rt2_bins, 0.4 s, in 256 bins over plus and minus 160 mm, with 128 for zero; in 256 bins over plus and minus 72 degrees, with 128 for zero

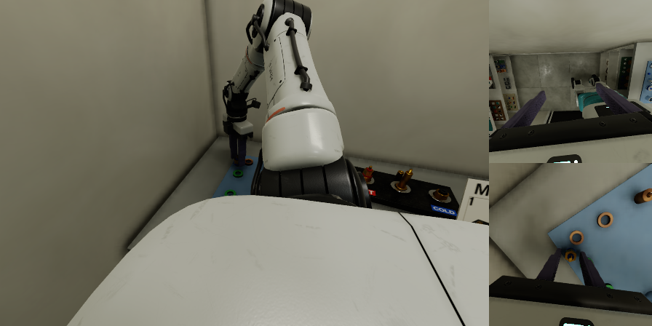R 231 -729 919, 1 0 -100, -67 74 -1, 47. L 316 199 1378, 0 0 -100, 0 -100 0, 128. Base. Head -79 37. Camera 86 -86 1390, 15 -79 -60, -98 -18 0

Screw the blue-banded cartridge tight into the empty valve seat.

0 128 128 128 128 128 128 222 128 128 128 128 128 128 0 128 128 128 128 128
